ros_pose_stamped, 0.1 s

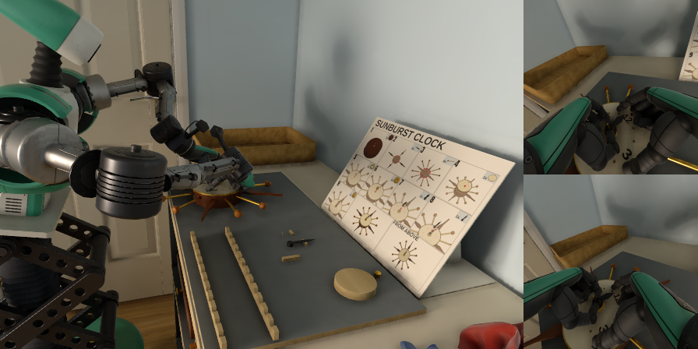R 499 -18 68, -38 64 -67, 86 51 0, 63, tips 15 -8 123, 15 96 126, 7 43 74, -9 40 66, -21 40 60. L 487 4 60, 31 -27 -91, -68 -73 -2, 1, tips 18 -35 104, 19 -57 106, 7 -45 62, -10 -43 56, -22 -41 51. Base. Camera 291 -984 457, 30 89 -34, 95 -30 3
right_pose: {position: {x: 0.4987, y: -0.0181, z: 0.0676}, orientation: {x: -0.452, y: -0.795, z: -0.201, w: 0.350}}
right_gripper: {position: 0.0628}
right_thumb: {thumb_x: 0.0150, thumb_y: -0.0082, thumb_z: 0.1231}
right_index: {index_x: 0.0153, index_y: 0.0958, index_z: 0.1261}
right_middle: {middle_x: 0.0066, middle_y: 0.0434, middle_z: 0.0742}
right_ring: {ring_x: -0.0094, ring_y: 0.0400, ring_z: 0.0664}
right_little: {little_x: -0.0214, little_y: 0.0396, little_z: 0.0598}
left_pose: {position: {x: 0.4869, y: 0.0035, z: 0.0602}, orientation: {x: 0.909, y: -0.359, z: 0.199, w: 0.070}}
left_gripper: {position: 0.0008}
left_thumb: {thumb_x: 0.0178, thumb_y: -0.0354, thumb_z: 0.1038}
left_index: {index_x: 0.0191, index_y: -0.0569, index_z: 0.1058}
left_middle: {middle_x: 0.0065, middle_y: -0.0454, middle_z: 0.0624}
left_ring: {ring_x: -0.0104, ring_y: -0.0429, ring_z: 0.0562}
left_little: {little_x: -0.0220, little_y: -0.0414, little_z: 0.0507}
base: {forward: 0.0000, left: 0.0000, turn_left: 0.000}

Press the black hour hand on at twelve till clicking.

right_pose: {position: {x: 0.4980, y: -0.0177, z: 0.0616}, orientation: {x: -0.452, y: -0.795, z: -0.197, w: 0.353}}
right_gripper: {position: 0.0600}
right_thumb: {thumb_x: 0.0108, thumb_y: -0.0067, thumb_z: 0.1229}
right_index: {index_x: 0.0143, index_y: 0.0918, index_z: 0.1271}
right_middle: {middle_x: 0.0066, middle_y: 0.0434, middle_z: 0.0743}
right_little: {little_x: -0.0212, little_y: 0.0395, little_z: 0.0598}
left_pose: {position: {x: 0.4881, y: 0.0041, z: 0.0528}, orientation: {x: 0.910, y: -0.359, z: 0.194, w: 0.071}}
left_gripper: {position: 0.0000}
left_thumb: {thumb_x: 0.0206, thumb_y: -0.0562, thumb_z: 0.0922}
left_index: {index_x: 0.0229, index_y: -0.0367, index_z: 0.0931}
left_middle: {middle_x: 0.0066, middle_y: -0.0454, middle_z: 0.0623}
left_ring: {ring_x: -0.0107, ring_y: -0.0423, ring_z: 0.0558}
left_little: {little_x: -0.0214, little_y: -0.0410, little_z: 0.0515}
